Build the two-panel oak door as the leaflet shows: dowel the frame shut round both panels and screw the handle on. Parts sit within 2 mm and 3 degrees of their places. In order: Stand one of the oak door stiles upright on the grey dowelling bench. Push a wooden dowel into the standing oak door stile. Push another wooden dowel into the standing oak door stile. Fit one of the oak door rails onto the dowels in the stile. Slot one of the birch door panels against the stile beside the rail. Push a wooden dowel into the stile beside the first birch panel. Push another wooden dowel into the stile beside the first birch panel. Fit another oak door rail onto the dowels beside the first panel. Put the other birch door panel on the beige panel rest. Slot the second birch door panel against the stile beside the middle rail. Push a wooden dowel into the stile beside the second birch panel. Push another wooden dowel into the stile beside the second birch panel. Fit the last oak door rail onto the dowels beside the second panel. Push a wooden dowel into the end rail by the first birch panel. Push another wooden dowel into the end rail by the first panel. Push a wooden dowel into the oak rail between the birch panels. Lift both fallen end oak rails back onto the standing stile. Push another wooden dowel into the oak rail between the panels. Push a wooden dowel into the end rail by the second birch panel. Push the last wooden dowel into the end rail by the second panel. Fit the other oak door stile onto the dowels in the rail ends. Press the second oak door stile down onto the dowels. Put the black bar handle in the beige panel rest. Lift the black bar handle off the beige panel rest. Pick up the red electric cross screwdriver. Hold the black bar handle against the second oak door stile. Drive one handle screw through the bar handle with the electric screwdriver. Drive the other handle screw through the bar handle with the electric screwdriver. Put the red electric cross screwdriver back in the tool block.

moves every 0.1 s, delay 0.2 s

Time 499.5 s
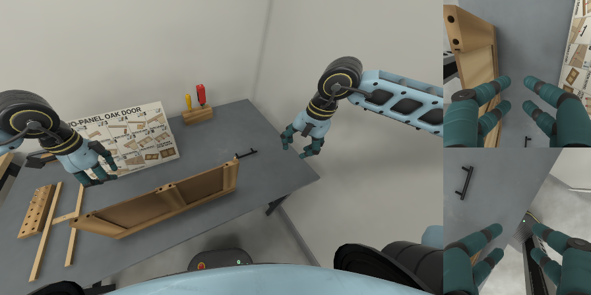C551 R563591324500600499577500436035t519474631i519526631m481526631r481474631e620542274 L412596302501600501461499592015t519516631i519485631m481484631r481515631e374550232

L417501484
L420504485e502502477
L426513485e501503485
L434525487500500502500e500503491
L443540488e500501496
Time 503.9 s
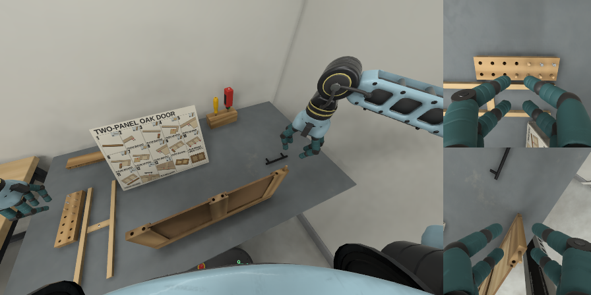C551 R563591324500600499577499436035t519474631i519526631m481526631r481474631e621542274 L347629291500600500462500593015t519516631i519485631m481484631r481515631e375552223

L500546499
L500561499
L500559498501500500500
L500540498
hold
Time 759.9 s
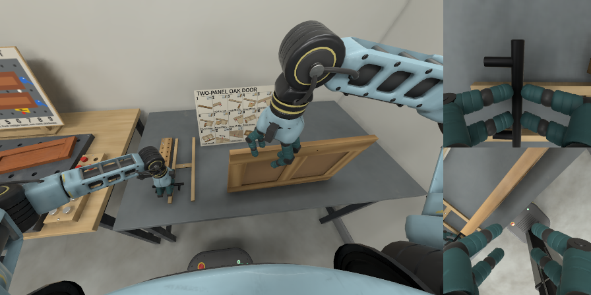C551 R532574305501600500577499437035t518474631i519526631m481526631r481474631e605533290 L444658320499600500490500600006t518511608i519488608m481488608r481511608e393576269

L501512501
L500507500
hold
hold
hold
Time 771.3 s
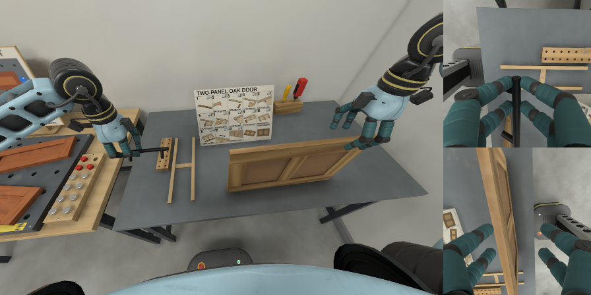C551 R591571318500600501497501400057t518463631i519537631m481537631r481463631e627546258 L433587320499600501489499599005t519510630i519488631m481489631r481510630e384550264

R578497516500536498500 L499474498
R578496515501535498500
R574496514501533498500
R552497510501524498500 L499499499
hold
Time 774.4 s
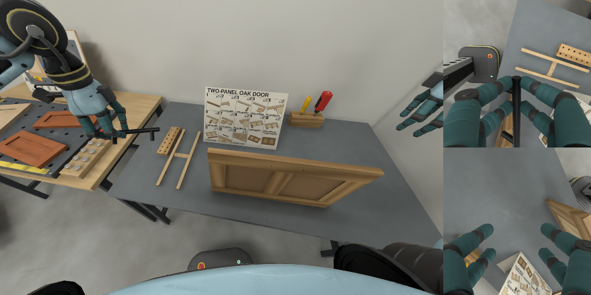C551 R638569328502600501432502427057t518463631i519537631m481537631r481463631e627546259 L433569320500600500489500599005t519510630i519488630m481489630r481510630e386541267

B495432560
B496433560
B496434559
B495435557
B495437555
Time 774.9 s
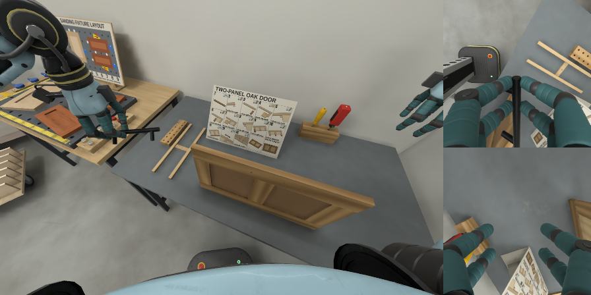C551 R637569328502600501432502427057t518463631i519537631m481537631r481463631e626546259 L433569320500600500489500599005t519510630i519488630m481489630r481510630e385541267

B496440553
B496443551
L498500499 B495447547
B496452543
B496457539
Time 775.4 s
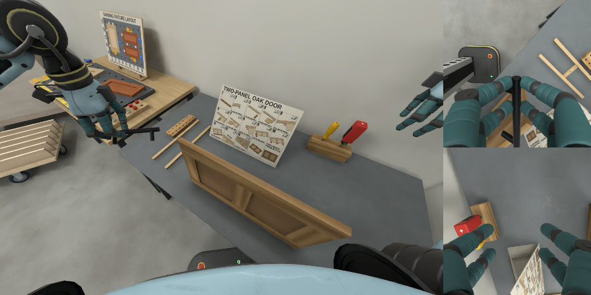C551 R637570328502600501432502427057t518463631i519537631m481537631r481463631e628546261 L433569320500600500489500599005t519510630i519488630m481489630r481510630e387541264

B497461534
B497467529
B497473524
B497479519
B498485513
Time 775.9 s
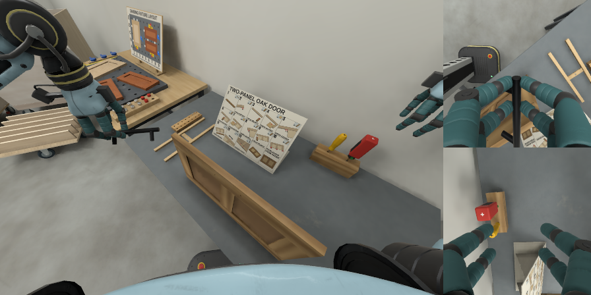C551 R637569328502600501432502427057t518463631i519537631m481537631r481463631e626546259 L433569319500600500489500599005t519510630i519488630m481489630r481510630e385541266

B499492507
hold
hold
hold
hold
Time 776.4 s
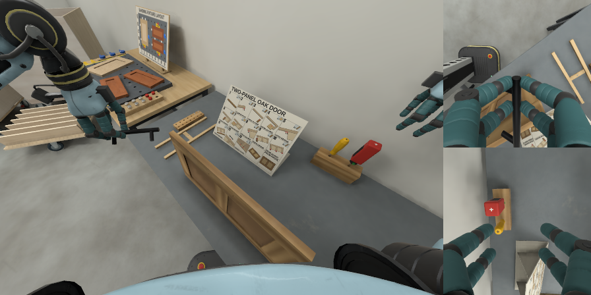C551 R637569328502600501432502427057t518463631i519537631m481537631r481463631e626546259 L433569319500600500489500599005t519510630i519488630m481489630r481510630e385541266

hold
hold
hold
Lt500477487i500539470m500539470r500463472
hold
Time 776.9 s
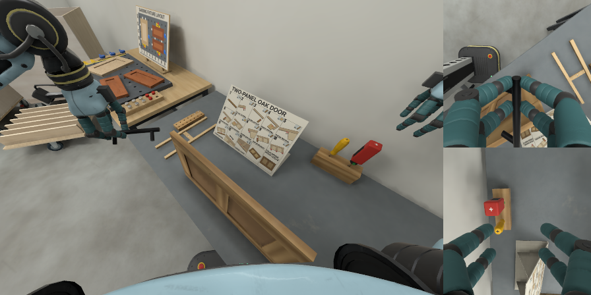C551 R638569328502600501432502427057t518463631i519537631m481537631r481463631e626546258 L433569319500600500489500599005t519510630i519488630m481489630r481510630e385541266

hold
hold
R509515506
R519532514500500501500
R527545520
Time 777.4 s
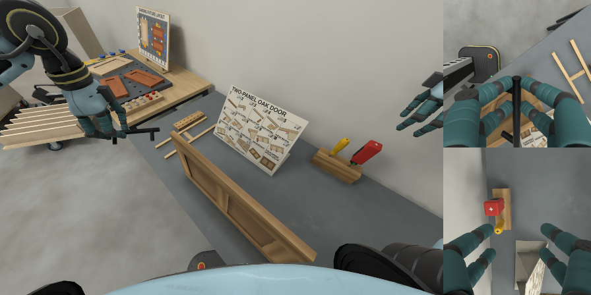C551 R638570329502600501432502427057t518463631i519537631m481537631r481463631e626546259 L433569319500600500489500599005t519510630i519489630m481489630r481510630e385541266

R529548521
R528548519500500500500
R524547517
R518545512
R512541508
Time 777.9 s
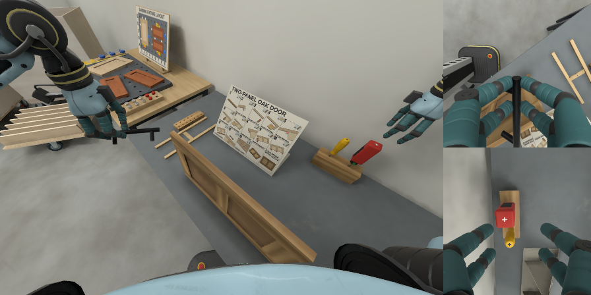C551 R648588336500600499432499427057t518463631i519537631m481537631r481463631e625547264 L433569319500600500489500599005t519510630i519489630m481489630r481510630e385541266

R507528504
R503514501
hold
hold
hold
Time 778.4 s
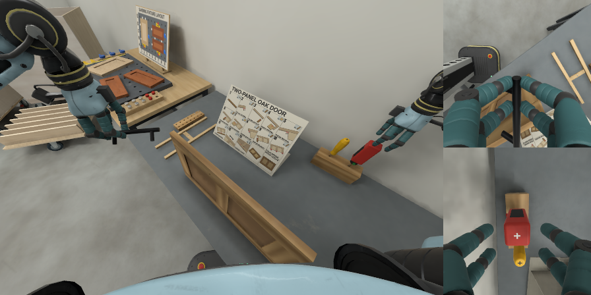C551 R653601339500600499432500427057t518463631i519537631m481537631r481463631e623550269 L433569319500600500489500599005t519510630i519489630m481489630r481510630e385541266

hold
hold
R498499499
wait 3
R498510499501500501500
R497521500501500502500
R496530500
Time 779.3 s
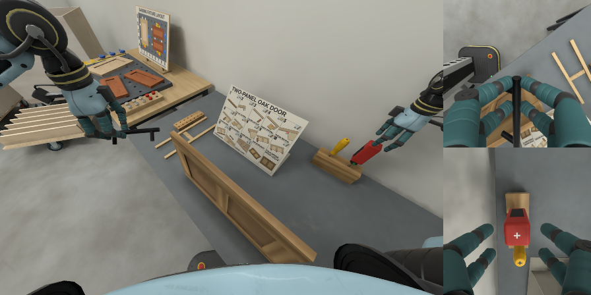C551 R653601339500600500432500427057t518463631i519537631m481537631r481463631e623550269 L433569319500600500489500599005t519510630i519489630m481489630r481510630e385541266

R497532500500499501500
R498533500
R499533499
R499533498
R499531498
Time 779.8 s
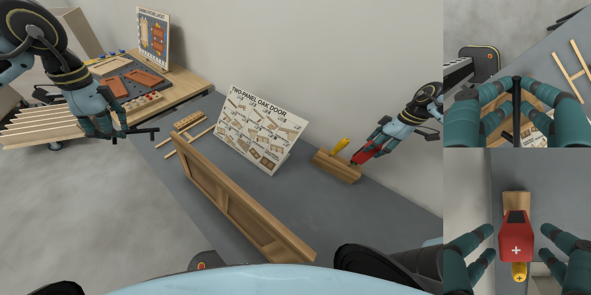C551 R652613340499600500432499426057t518463631i519537631m481537631r481463631e623553269 L433569319500600500489500599005t519510630i519489630m481489630r481510630e385541266

R499521498
R499510499501500500500
hold
hold
hold
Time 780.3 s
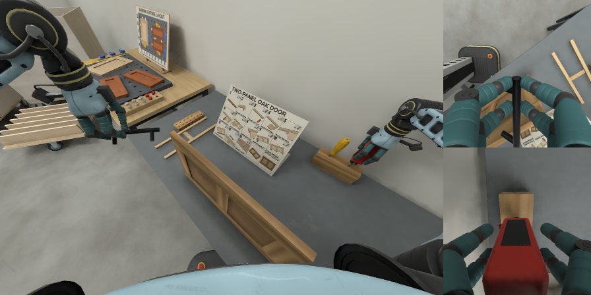C551 R652624340498600500432499426057t518463631i519537631m481537631r481463631e622556271 L433569319500600500489500599005t519510630i519489630m481489630r481510630e385541266

Rt500505500i500495500m500495500r500505500
hold
Rt500505500i500495500m500495500r500505500
Rt500505500i500495500m500495500r500505500
Rt500505500i500495500m500495500r500505500
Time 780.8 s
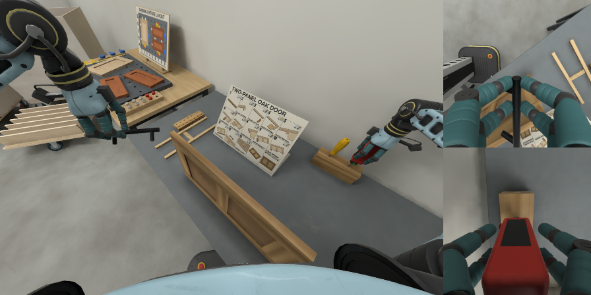C551 R652625340498600501432499426049t518467631i519533631m481533631r481466631e622556270 L433569319500600500489500599005t519510630i519489630m481489630r481510630e385541266

Rt500505500i500495500m500495500r500505500
Rt500505500i500495500m500495500r500506500
Rt501500500i500495500m500495500r500506500
Rt500499500i500501500m500501500r500502500
Rt500511497i500483495m500484495r500517495
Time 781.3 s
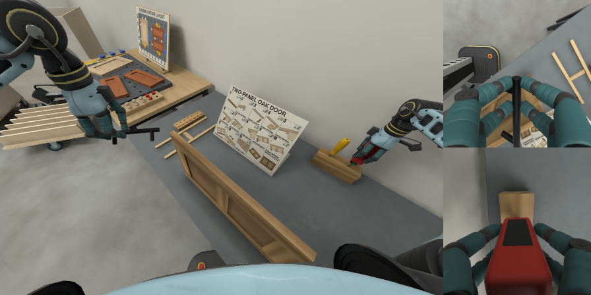C551 R652624340498600501432499426040t519472631i519528631m481528631r481473632e622556270 L433569319500600500489500599005t519510630i519489630m481489630r481510630e385541266

Rt500523492i500467487m500468487r500533486 Lt500477488
Rt500530487i500456477m500457477r500543476
Rm500458478
Rt499523492i500464484m500465485r500534484
Rt499519494i500468487m500470488r500529488
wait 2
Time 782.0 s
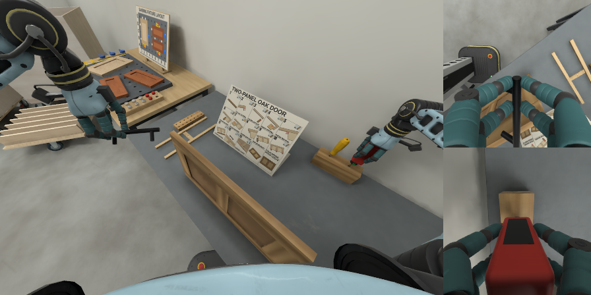C551 R652625340498600500432499426035t519475630i519527631m481525630r481476631e622556270 L433569319500600500489500599005t519510630i519489630m481489630r481510630e385541266

R499487499
R499475498
R499465498
R499463498t500521493i500466485m500468486r500532486
R499461498t500524491i500462482m500464483r500535483
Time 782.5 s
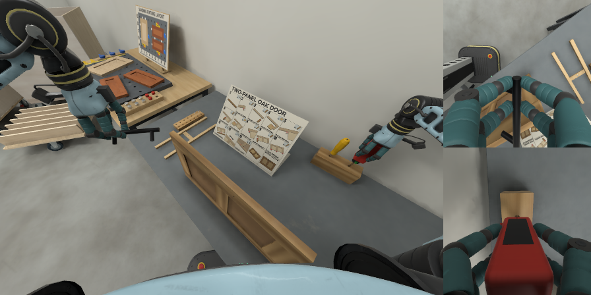C551 R652620340498600501432499426035t519475630i519527631m481526630r481476631e622555270 L433569319500600500489500599005t519510630i519489630m481489630r481510630e385541265

R499461499t500527489i500459478m500460480r500539479
R498460499t499528488i500457476m500459478r500540477
R498461499
R498472499i500457477r500540478
R499484498
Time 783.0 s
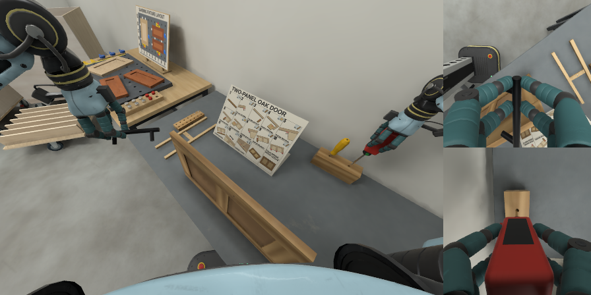C551 R652603340498600501432499426035t519475630i519526631m481525630r481476631e623551268 L433569319500600500489500599005t519510630i519489630m481489630r481510630e385541266

hold
R499497499
hold
hold
R498505498
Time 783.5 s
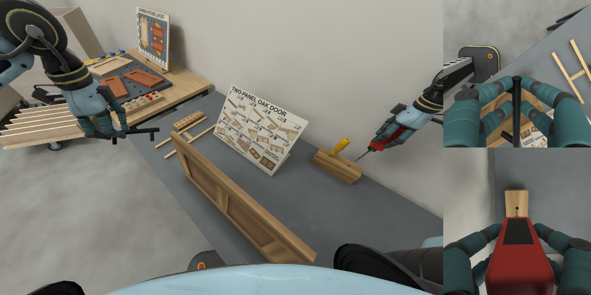C551 R652600340498600501432499426035t519475630i519526631m481525630r481476631e623550269 L433569319500600500489500599005t519510630i519489630m481489630r481510630e385541266

R498512498
R498518498
R498519499
R498516499
R498512499
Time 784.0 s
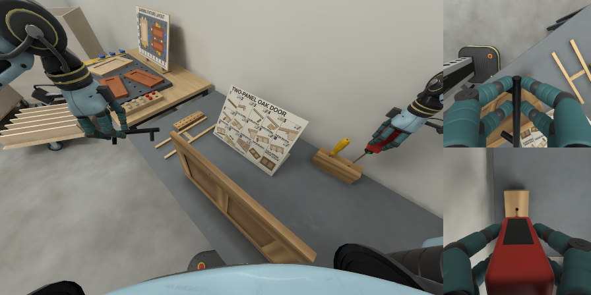C551 R652604340498600500432499426035t519475630i519526631m481525630r481476631e623551269 L433569319500600500489500599005t519510630i519489630m481489630r481510630e385541266

R498509498
R498509498
R499516498
R499524499e498504504
R499530498e498505506
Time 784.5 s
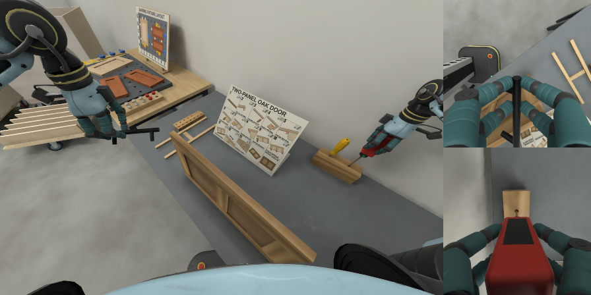C551 R651610340498600501432499426035t519475630i519526631m481525630r481476631e623552269 L433569319500600500489500599005t519510630i519489630m481489630r481510630e385541266

R499531498e497506505
R499525498e498505507
R499517498
hold
R499501498
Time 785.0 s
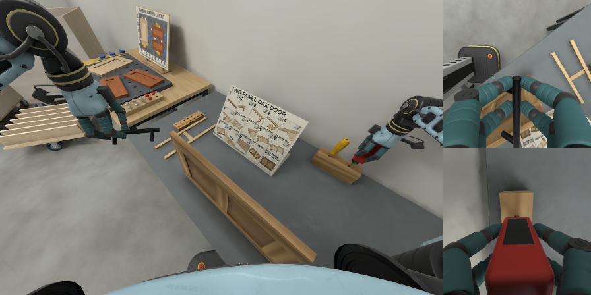C551 R651623340498600500432499426035t519475630i519526631m481525630r481476631e622555270 L433569319500600500489500599005t519510630i519489630m481489630r481510630e385541266

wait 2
R499499499t500515496i500476492m500477492r500522492
Rt500500501i500500499m500500499r500500501
Rt500498500i500502500m500502500r500498500
Rt500496500i500504500m500504500r500497500
Rt500494499i500505500m500505500r500493499
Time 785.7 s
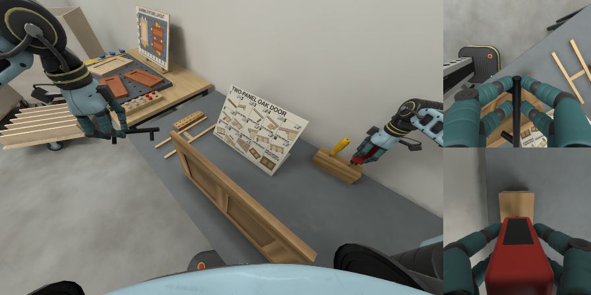C551 R652624340498600501432499426036t519474630i519527631m481526631r481475631e622555271 L433568319500600500489500599005t519510630i519489630m481489630r481510630e385541266

Rt500494500i500505500m500506500r500492499
Rt500497500i500503500m500504500r500495500
Ri500501500
Rt500500501
hold
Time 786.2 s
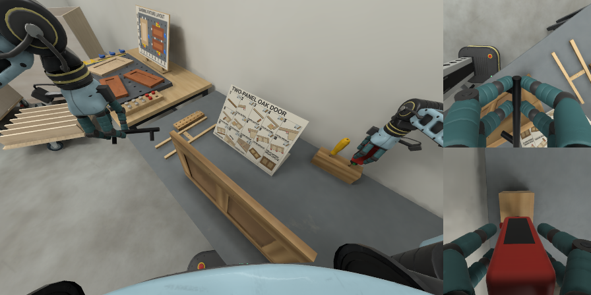C551 R652624340498600501432499426049t519467630i519533631m481533631r481467631e622555271 L433568319500600500489500599005t519510630i519489630m481489630r481510630e385541266

hold
hold
Rm500500501
hold
hold
R499499498
R500499497
R501498496
R501498496
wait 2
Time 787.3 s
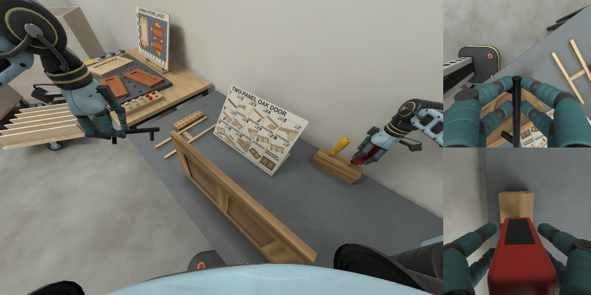C551 R652624340498600501432499426050t519467631i519533631m481533631r481467631e622555270 L433568319500600500489500599005t519510630i519489630m481489630r481510630e385541266

hold
Rt499505500i500495500m500495500r500505500 Lm500539469r500463471
hold
Rt500505500m500494500r500505500
Rt500505500i500495500m500494500r500505500
Rt500506500m500494500r500505500
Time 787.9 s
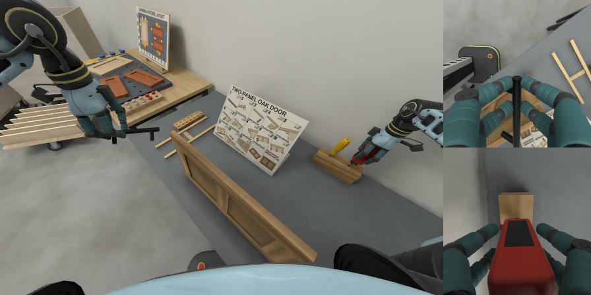C551 R652624339498600501432499426043t518471631i519530631m481530631r481470631e622555270 L433568319500600500489500599005t519510630i519489630m481489630r481510630e385541266

Rt500501499i500500501m500498499r500501500
Rt500511496i500483495m500482494r500517495
Rt500522491i500466486m500465485r500532486
Rt500530487i500456477m500456476r500543477
Rt500528488r500542478
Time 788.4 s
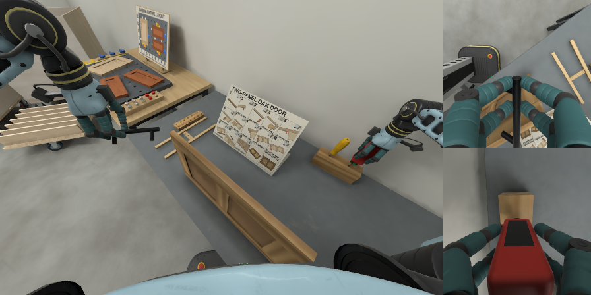C551 R652624339498600501432499426037t519474631i519528631m481527631r481473631e622555270 L433568319500600500489500599005t519510630i519489630m481489630r481510630e385541266

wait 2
R500498498m500458477
R500496498
R500486498
R499475498
R499466498
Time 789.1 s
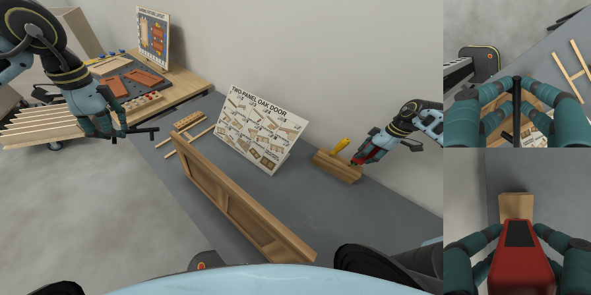C551 R652624339498600501432499426034t519476630i519527631m481525631r481474631e622555270 L433568319500600500489500599005t519510630i519489630m481489630r481510630e385541266

R499463498
R498462499
R498460498
R493453494
R487447486
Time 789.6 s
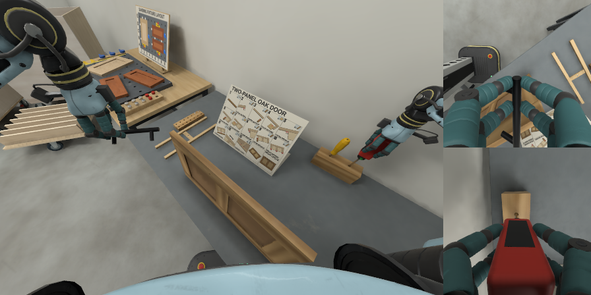C551 R652611339498600501432499426034t519476630i519527631m481525631r481474631e623551268 L433568319500600500489500599005t519510630i519489630m481489630r481510630e385541266

R474449474
R462456462
R451466452
R445473447
R440478449499499501500
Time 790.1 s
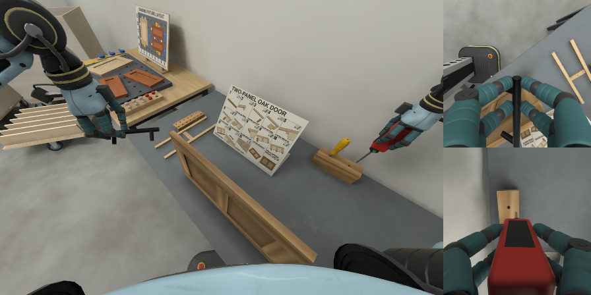C551 R645593332499600501432500426034t519476630i519527631m481525631r481474631e626549258 L433568319500600500489500599005t519510630i519489630m481489630r481510630e385541265

R437481457499497501500
R432485474498493502500
R427489491498490502500
R422494508497486501500
R419497518498484501500
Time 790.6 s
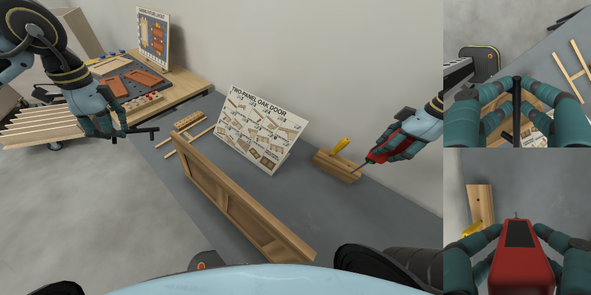C551 R621584315500600502434501425034t519476630i519527631m481525631r481474631e629550241 L433568320500600500489500599005t519510630i519489630m481489630r481510630e385541266

R418498524498483501500
R417498525498482501500e483490563
R417498525498482501500e477488566 Lt499478489
R417497525499482501500e471487565
R417498525499483501500
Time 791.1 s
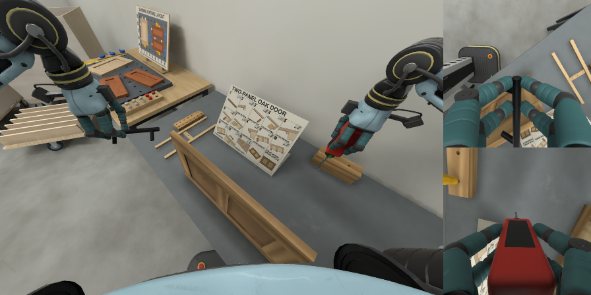C551 R588582322500600499452499412034t519476630i519527631m481525631r481474631e626548259 L433569319500600500489500599005t519510630i519489630m481489630r481510630e385541266

R421498524500484500500
R443499516500488500500 Lt500477488i500538471
R469499508
R489499501t499526489i500457476r500542477
hold
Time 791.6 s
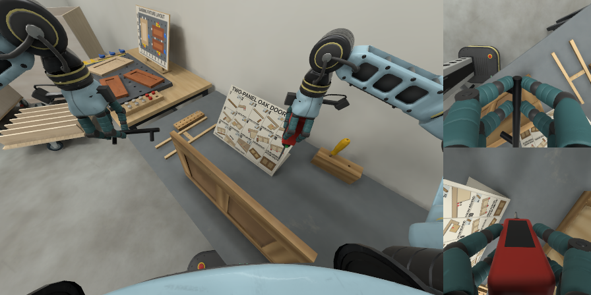C551 R556582333501600497475497403034t519476630i519527631m481525631r481474631e612543286 L433569319500600500489500599005t518511631i519489630m481489630r481510630e386541265

hold
R500499499500500501500
B501501500
B505505500
B510510500
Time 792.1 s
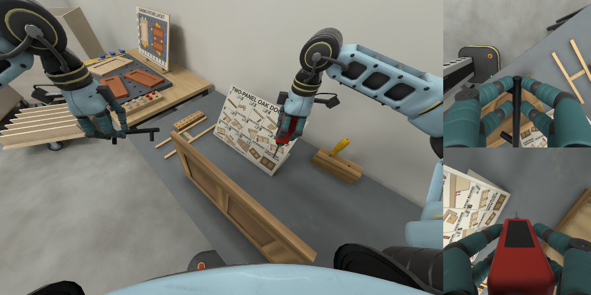C551 R554582334500600497476497403034t518476630i519527631m481525631r481474630e611543287 L433569319500600500489500599005t518510631i519489630m481489630r481510630e385541266

B516516500
B522521499
B527526499
B532530499
B536535500
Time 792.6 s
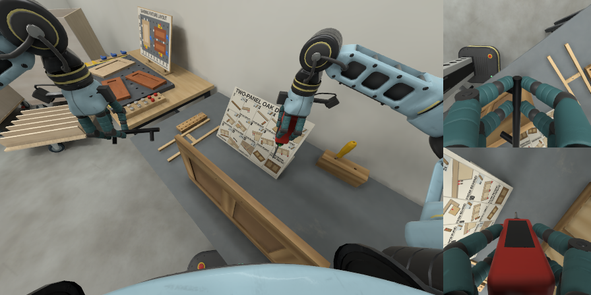C551 R553582334500600497476497403034t518476630i519527631m481525631r481474630e608544289 L433569320500600500489500599005t518510631i519489630m481489630r481510630e383541268

B540539500
B543542499
B546545499
B549547499
B551549499
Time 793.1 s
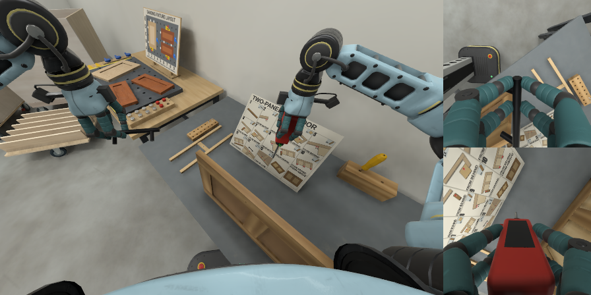C551 R554582334500600497476497403034t518476630i519527631m481525631r481474630e610544287 L433569319500600500489500599005t518510631i519489630m481489630r481510630e385541266

B552550499
B553551499
B553551499
B552551499
B551550499
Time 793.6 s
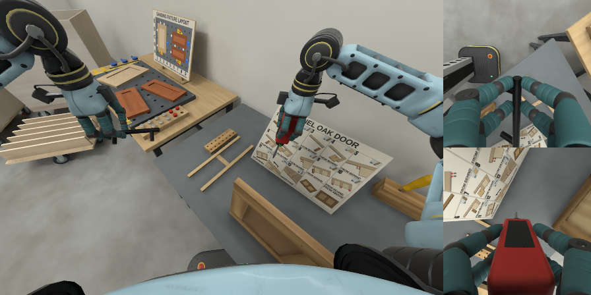C551 R554582334500600497476497403034t518476630i519527631m481525631r481474630e611544286 L433569319500600500489500599005t518510631i519489630m481489630r481510630e386541266

Rt500526490 B549548499
B547545499
B544543499
B541540499
B537536499
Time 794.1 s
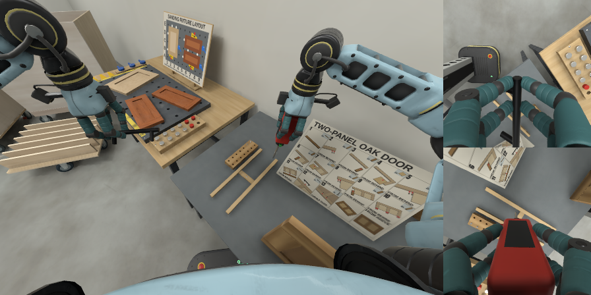C551 R554582333500600497476497403034t519476630i519527631m481525631r481474630e612543286 L433569319500600500489500599005t518510631i519489630m481489630r481510630e386541265

B533531500
B528527500
B523522500
B517517499
B512512499
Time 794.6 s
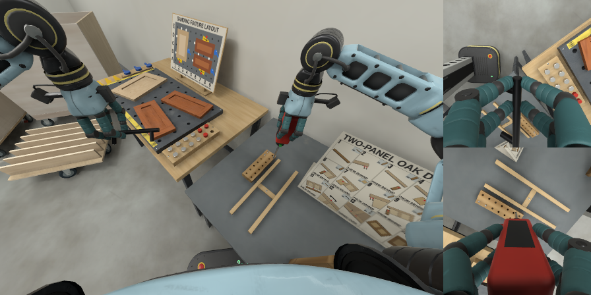C551 R554582333500600497476497403034t519476630i519527631m481525631r481474630e612543286 L433569319500600500489500599005t518510631i519489630m481489630r481510630e386541265

B507506500
hold
hold
hold
hold
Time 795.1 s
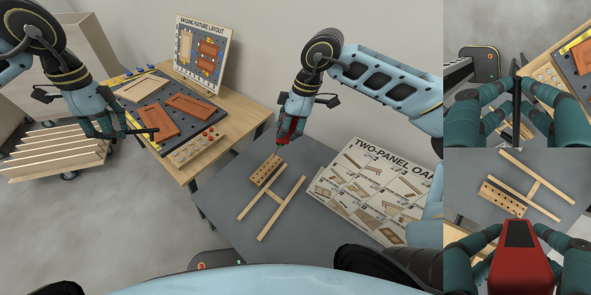C551 R554582333500600497476497403034t519476630i519527631m481525631r481474630e612543286 L433569319500600500489500599005t518510631i519489630m481489630r481510630e386541265

hold
hold
Lt501476487i500537472
hold
hold
